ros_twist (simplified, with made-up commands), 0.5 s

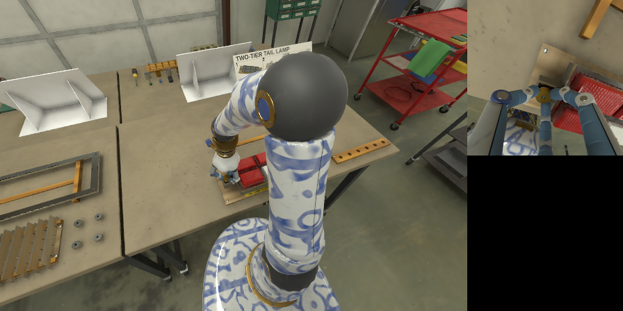R 393 53 919, 1 0 -100, -3 -100 0, 20, tips 0 -19 146, 11 12 144, -16 11 146. Base. Camera 13 131 1547, 59 -16 -79, -26 -97 0

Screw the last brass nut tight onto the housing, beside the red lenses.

twist: {linear: {x: -0.001, y: 0.001, z: 0.000}, angular: {x: 0.00, y: 0.00, z: -0.36}}
gripper: {position: 0.006}
thumb: {thumb_x: 0.000, thumb_y: 0.004, thumb_z: -0.004}
index: {index_x: 0.002, index_y: -0.003, index_z: 0.000}
middle: {middle_x: 0.000, middle_y: 0.000, middle_z: 0.000}
cmd_vel: {linear: {x: 0.000, y: 0.000}, angular: {z: 0.000}}
